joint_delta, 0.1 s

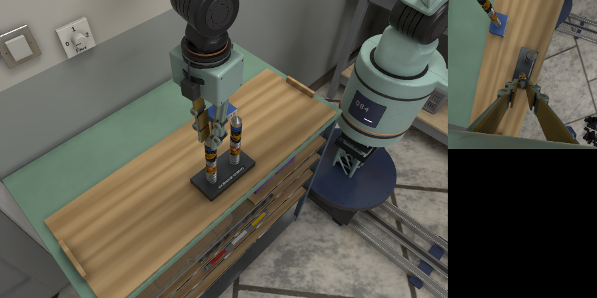R joints 9 31 93 0 55 162, 810 -122 225, 0 0 -100, -15 99 0, 26. Torso joints 86. Camera 1145 269 858, -42 -43 -80, -72 69 0

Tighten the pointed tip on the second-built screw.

R498502498495503505516
